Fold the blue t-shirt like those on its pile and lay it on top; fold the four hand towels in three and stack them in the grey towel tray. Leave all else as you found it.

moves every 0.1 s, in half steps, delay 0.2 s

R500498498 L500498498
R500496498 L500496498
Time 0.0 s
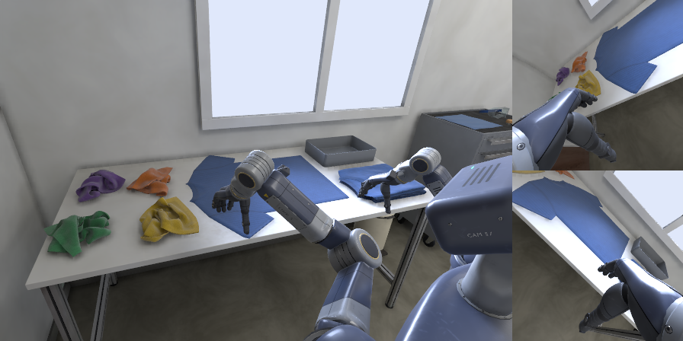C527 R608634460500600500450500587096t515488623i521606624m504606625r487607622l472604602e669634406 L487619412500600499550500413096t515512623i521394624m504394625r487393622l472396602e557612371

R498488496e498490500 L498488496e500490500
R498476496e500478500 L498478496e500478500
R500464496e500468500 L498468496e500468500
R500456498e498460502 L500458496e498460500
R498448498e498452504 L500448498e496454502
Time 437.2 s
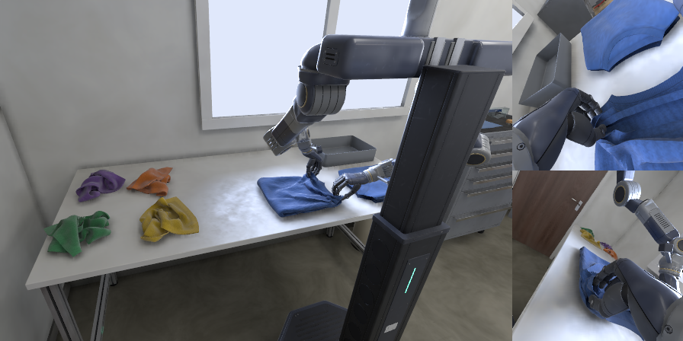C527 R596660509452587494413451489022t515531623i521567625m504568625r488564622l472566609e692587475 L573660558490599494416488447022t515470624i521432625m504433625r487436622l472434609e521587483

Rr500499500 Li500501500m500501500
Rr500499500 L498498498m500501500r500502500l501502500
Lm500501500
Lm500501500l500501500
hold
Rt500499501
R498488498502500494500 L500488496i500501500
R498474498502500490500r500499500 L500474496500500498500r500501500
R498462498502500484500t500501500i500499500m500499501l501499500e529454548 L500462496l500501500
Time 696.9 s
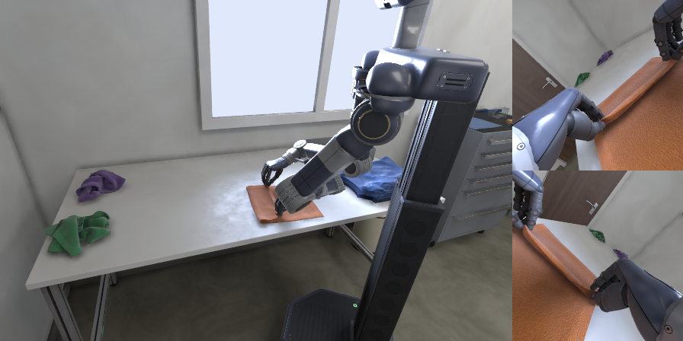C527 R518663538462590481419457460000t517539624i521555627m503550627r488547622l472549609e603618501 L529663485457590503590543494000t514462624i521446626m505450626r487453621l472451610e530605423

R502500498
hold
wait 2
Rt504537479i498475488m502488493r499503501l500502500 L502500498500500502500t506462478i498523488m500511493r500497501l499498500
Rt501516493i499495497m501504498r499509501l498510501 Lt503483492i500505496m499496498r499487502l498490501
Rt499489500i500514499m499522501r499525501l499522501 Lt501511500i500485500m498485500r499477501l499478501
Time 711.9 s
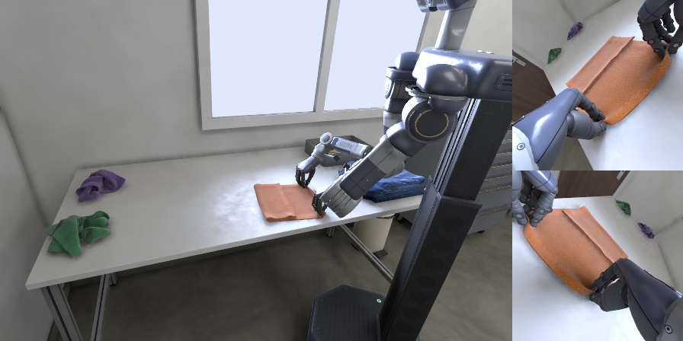C527 R563666544496600498410496457000t515537625i521552626m505552625r487547621l472549609e635617501 L571666493496600501599504490000t516464626i522448626m507449625r487453622l473451609e563607422

R482462494502500496500 L484460494500500496500
R478460494502500496500 L478460494498500496500
R474460494502500496500t506546473i497474487m500488494 L472462492498500494500e476484488
R468460493502500496500 L468462493500500494500
R464464493504500494500i497473486 L464464491500500494500
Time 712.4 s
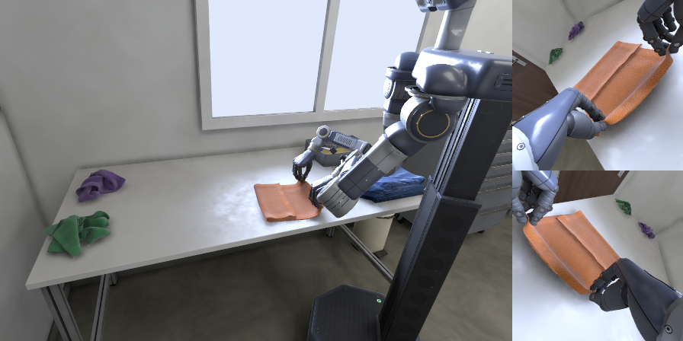C527 R557656543501600500410501457000t515537625i521552626m506551625r487547621l472549609e637618510 L566656492500600500600500491000t516464626i522448626m507449625r487453622l473451609e558604420

R462470491504500494500 L462470491500500494500
R460478491502500496500 L460478491500500494500
R458482489502500496500 L458482491498500494500
R456486489502500494500 L456486489498500494500e480484480
R454488491502500494500 L452488489500500494500e480482478
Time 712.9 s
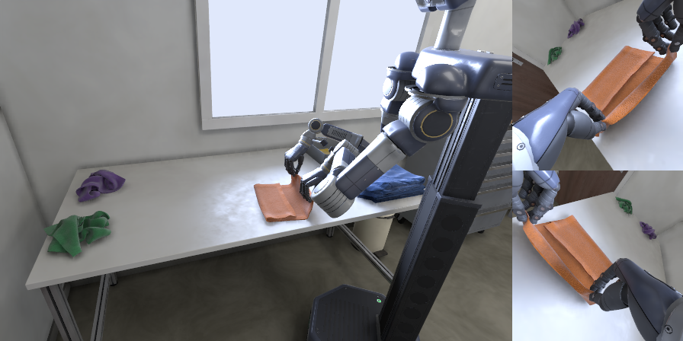C527 R546649541506600503410507457000t516536625i521552626m508551625r487547621l472549609e636616531 L555649490506600499599494491000t516464626i522449626m507449625r487453622l473451609e553601414

R452490491504500496500 L452490489500498494500e484486476
R454494489504500496500 L452494489500498494500e488488478
R454500489502500494500 L454500489500500494500e490488478
R454504489504500494500t506547473 L454506489500500494500
R456510489504500496500 L454512489500500494500
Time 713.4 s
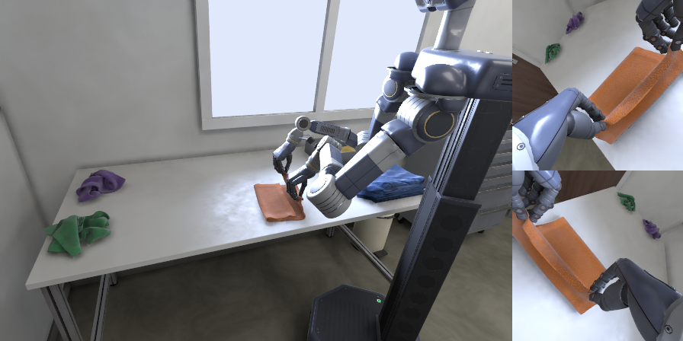C527 R533647539512599505411514457000t516536625i521552626m508551625r487547621l472549609e624610546 L542647487513599499599487491000t516464626i522449626m507449625r487453622l473451609e549597408

R456518491504500496500 L454518489500500494500
R456522491504500494500 L456520489498500494500
R458524491504500494500 L458524489498500492500
R462524491502500496500 L460526491500500494500
R464526493502500498500 L462528491500500496500e494494496
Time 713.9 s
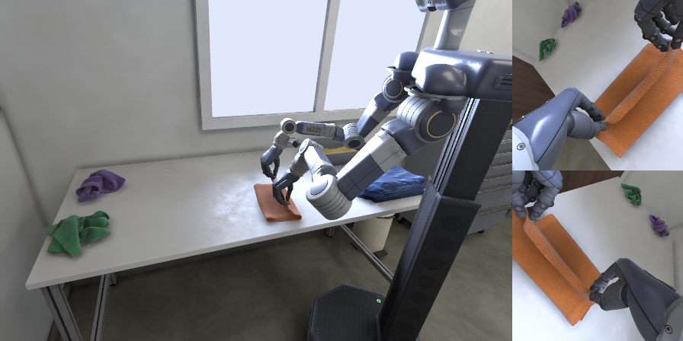C527 R520652536519598509412521458000t516537625i521552626m508551625r487547621l472549609e610603550 L529652485519598498598480491000t516463626i522449626m507449625r487453622l473451609e548595404

R468528495502500498500 L468528491500500496500e494492498
R472530494502500496500 L470528492500500496500e496496500
R476528494 L476526494500500496500
R482522494502500498500 L484522494
R492512496 L490514496
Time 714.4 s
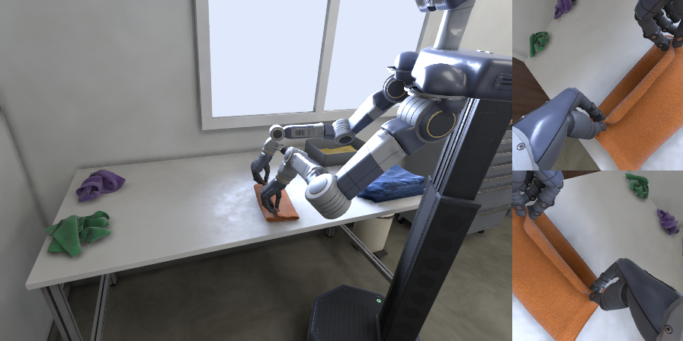C527 R511660534522597510413524458000t516537625i521552626m508551625r487547621l472549609e599599549 L520660483524597497597476492000t516463626i522449626m507449625r487453622l473451609e547594404

R498504500502500500500 L498506498500500500500
hold
R502498500
hold
R500498498500500502500t505542477i497478489m497490495r500503501l499502501 L498498498t505457476i497522489m498510494r500497500l499497500
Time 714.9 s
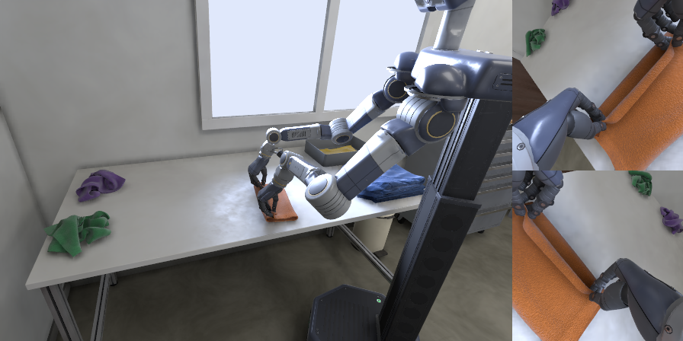C527 R510662534523597511413525458000t516537625i521552626m508551625r487547621l472549609e597598548 L519662482524597497597475491000t516463626i522449626m507449625r487453622l473451609e548595404

R496498498498498504500t502519491i499498499m496503499r500510501l497511502 L494498498500502502500t501481491i499503497m497496498r500489501l497486502
R494498498t500489499i499519500m497519501r499526501l498523501 L492498496502504504500t499512499i499481500m497479501r499475501l498474501
R492498498498498504500t499476500i499525500m498525501r499528501l501527499 L492498496502504506500t499525500i499476500m498475501r500473501l501474499
R492496496498496504500t500472500i499523498m498521500r501517499 L492496496t500528500i499477499m498479500r501483499
R494496496498496504500t500485500i500513499r501509499l502510499 L494496498500502504500t500515499i500487499m499490499r501490498l502491499
R494496498498498504500i500504499l501504499 L494496498500502506500t500503499i500495499
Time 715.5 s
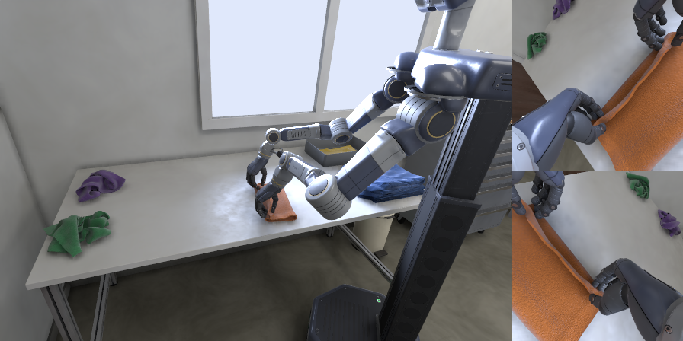C527 R508662534519598510413522457035t515522625i521572626m505573626r486575623l471575610e596598547 L516662482522598498597478489036t515478625i521428626m505426626r487427623l471424610e547594403

R494496498498498504500t500501500m500501500 L494496498500502506500t500499500
R494494498498498506500 L494496498500502504500m500501500
R494494496496498506500 L494494496502502504500
R494494496496498504500 L494494496502502506500
R494492498498498504500 L494494498500502506500
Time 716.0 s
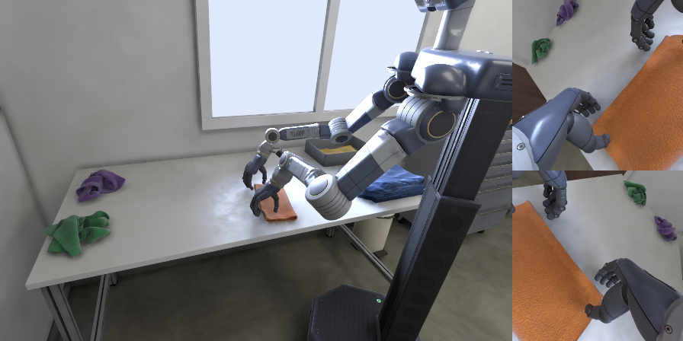C527 R505661533515599508413517454050t515514624i521579625m504579625r487580622l472581609e596598547 L514661482517598497598482487051t515486624i521420625m504420625r488420621l472418610e547594402

R496492498498498506500 L494492498500500506500
R496492498498498506500 L496490498502500506500
R496490498498500504500 L496490498502502506500
R496488498498500504500 L496492498500502504500
R496490498498498504500 L496492498500502504500
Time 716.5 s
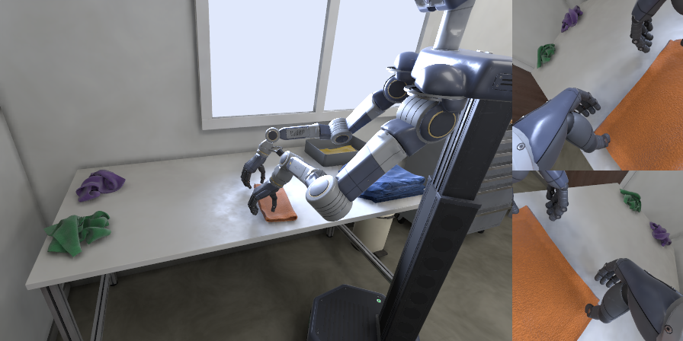C527 R503659533511599506413512452050t515514624i521579625m504579625r487580622l472581609e596598547 L512659481512599499598488486050t515486624i521420625m504421625r488420621l472418610e548594400

R500496500
hold
hold
hold
hold
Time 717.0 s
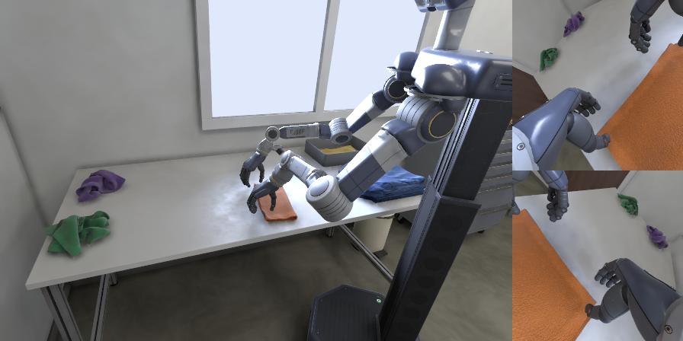C527 R502658533509599505413510451050t515514624i521579625m504579625r487580622l472581609e596598547 L511658481510600499598490485050t515486624i521420625m504421625r488420621l472418610e547594400

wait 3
R508500496500500502500t500501500i500499500m500499500r500499500l500499500e504500504 L506502502t500497500i500501500r500501500l500501500
R512504492498500502500e512504504 L510506506500500502500t500491499i500504500m500502500
R514510490496502504500 L514510510500500504500t500497500i500501500m500501500e500502510
R514512490 L514514510500500506500t500502500e500502510
R512516494498500504500 L508516506
R506518498 L504518500500500502500
R502516500 L502516498
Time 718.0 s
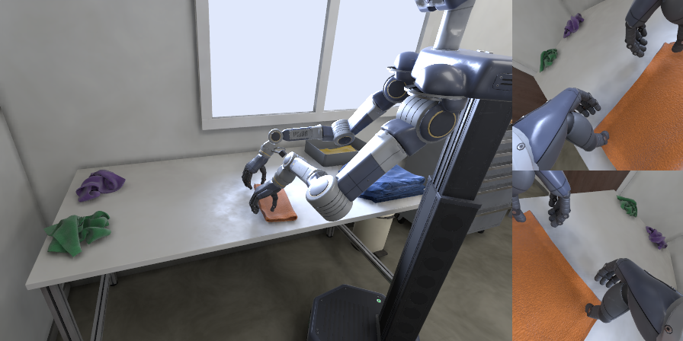C527 R505661531506600503413507452048t515515624i521578625m504578625r487579622l472581609e600601547 L513661483507600499599493485046t515483624i521422625m504422625r488421621l472419610e548595402

R500512498 L502514500
R502506500
hold
hold
hold
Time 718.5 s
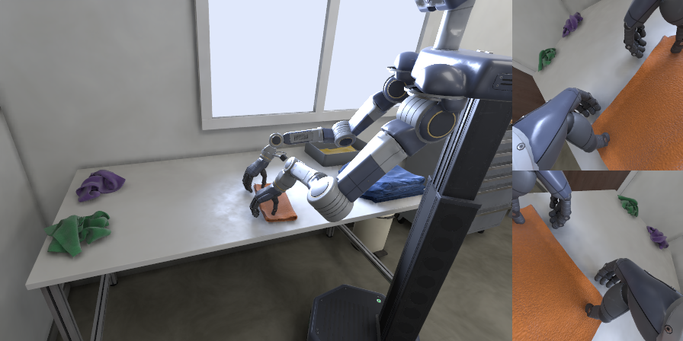C527 R505664531505600503413506452048t515515624i521578625m504578625r487579622l472581609e601601546 L513665483506600499599493485047t515484624i521422625m504422625r488421621l472419610e549596403

hold
R502502498 L502502498
L502504498
R502502498
R502502500 L502502500
R502504500 L502502500
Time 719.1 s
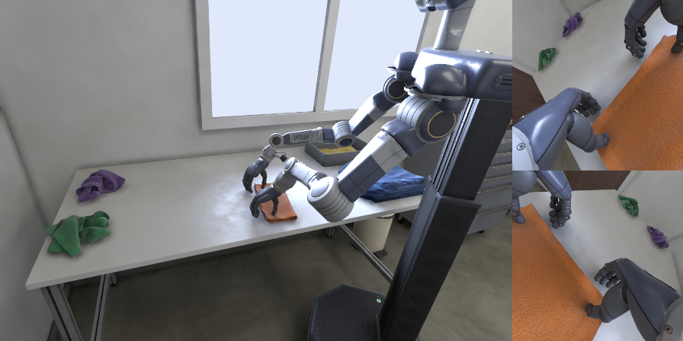C527 R505665531505600503413506452048t515515624i521578625m504578625r487579622l472581609e600601546 L513665483506600499599493485047t515484624i521422625m504422625r488421621l472419610e549596403

L502502500
R502502498 L502502500t500501501
R502504498 L502504500
hold
Rt500500501
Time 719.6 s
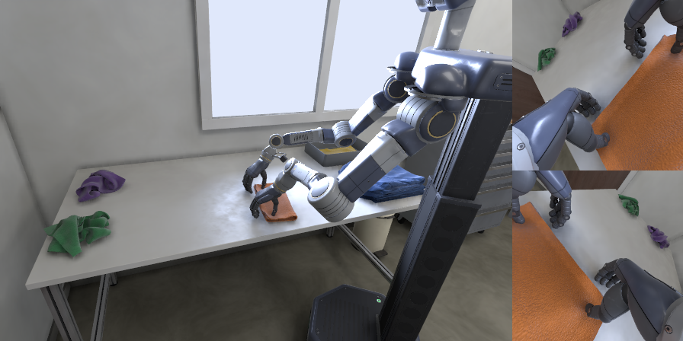C527 R505666531505600503413506452048t515515624i521578625m504578625r487579622l472581609e600601546 L513666483506600499599493485048t515484625i521422625m504422625r488421621l472419610e549596403

L502500498
Lt501502500
R504502500t500504500i500496500m500496500r500495500l500495500 Lt500496500i500504501m500504501r500504500l500503500
R506502502t500505499i500495500m500495500l500494500 L504502498t500495500r500505500
R508502502t500505499m500495500r500495500l500494500 L508502498i500505500m500505500r500505500l500503500
R508502502t500505500i500496500m500495500r500494500l500494500 L508500498t500495500i500506500m500506500r500505500l500504500
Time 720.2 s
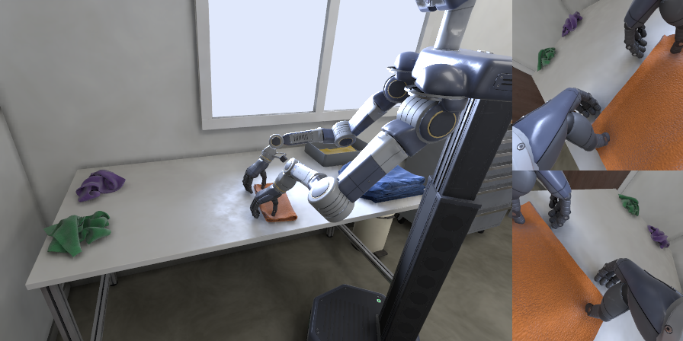C527 R505666531505600503413506452043t515517625i521575625m504575625r487575622l472576609e600601546 L514666483507600499599493485043t515482625i521424626m504425626r488424621l472421610e549596403

R508502502i500496500m500495500r500494500l500494500 L506500498t500495500i500506500m500506500r500505500
R508502502t500504500i500496500m500495500r500494500l500495500 L508502498t500495500i500505500m500506500r500505500l500504500
R508504502t500505500i500496500m500495500r500494500l501495500 L508502498t500494500i500506500m500506500r500504500l500504500
R508504502i500496500m500495500r500494500l501495500 L508502498t500494500i500506500m500506500r500504500l500504500
R510504502t500504500i500496500m500495500r500494500l500495500 L508504496t501494500i500506500m500506500r500504500l500505500
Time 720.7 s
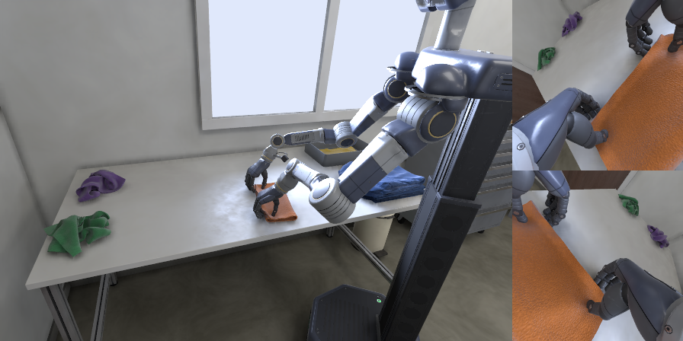C527 R507666532505600503413506452030t515523624i521569625m504567625r487566622l472568609e602602546 L515666483507600499599493485028t514476625i521432626m504434626r488432621l472427610e550597402

R510504502t500505500i500496500m500495500r500494500l500496500 L508504496t501493499i500507499m500506499r500504500l500505500
R510506504t500504500i500496500m500495500r500494500l500496500 L508504496t500493499i500507499m500506499r500504500l500506500
R510506504t500504500i500496500m500495500r500494500l500495500 L508504496i500506500m500506500r500504500l500506500
R508506502t500504500i500495500m500495500r500494500 L508504496t500495500i500505500m500505500r500504500l501506500
R508506502t500504500i500495500m500494500r500494499l500495500 L508504498t500495500i500506500m500505500r500505500l501506500
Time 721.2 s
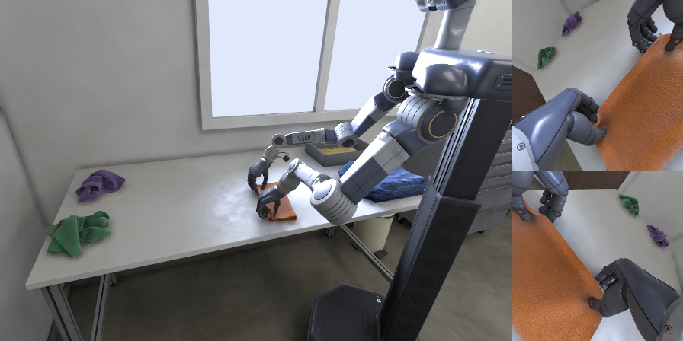C527 R508666533505600503413506452017t515530624i521564625m504560626r487556622l472560609e604603546 L517666483507600499599493485012t515469624i521441626m504444625r488438621l472435610e551597402

R510506504t500504500i500494500m500494499r500494499l500495500 L508504498t500495500i500507500m500506500r500505500l500506500
Rt500505500i500493500m500493499r500494500l500495500 Lt500494500i500508499m500506500r500505500l500506500
Rt500506500i500493499m500493499l500495500 Lt500493499i500509497m500506499r500505500l500506500
Rt499502500i500491499m501493499l500495500 Lt501488497i499510497m501505498r500509500l500508499
Rt499504499i500493499m501497499r500500499 Lt503471488i498518492m501510494
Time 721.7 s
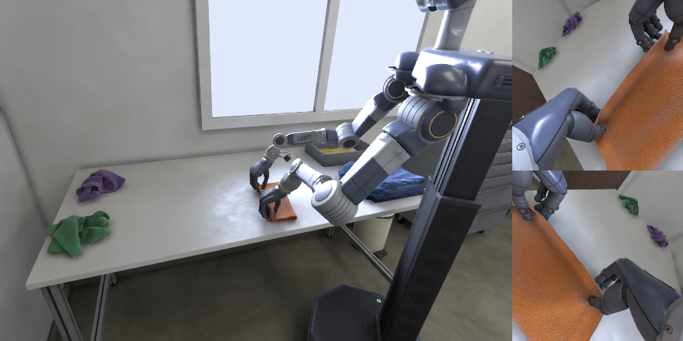C527 R509665533505600503413505452010t516531625i521558627m503555627r487548622l472553609e605603546 L518665482506600499599494485004t515466626i521446627m503448627r488446622l472445610e551598401

R506508502t501522493i500488495m501493496r500499499 Lt505458477i497527487m502514491
Rt503538484i499480491m501489494 Lt506454473i496528486m502515491
Rt506546474i498476487m501486492
Lm503515492
Rm501486492
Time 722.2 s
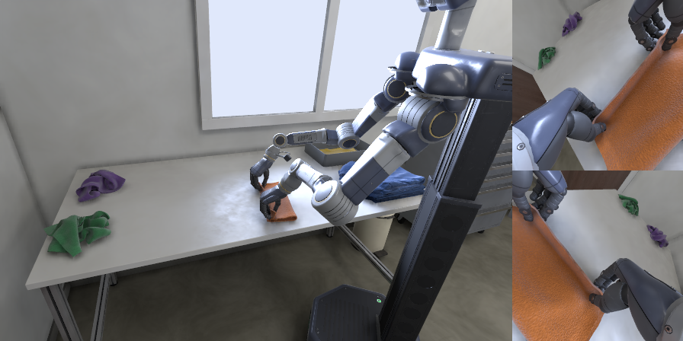C527 R509665533505600502413505452001t515536625i520553625m504552626r487547621l472549609e605603546 L518666482506600499599494485001t516464625i521448626m503449626r488453622l472451609e551598402

Rt506543475i498476488m503486493
Rm502485493 Li497528486
Rt505543475
Rm499485492
hold
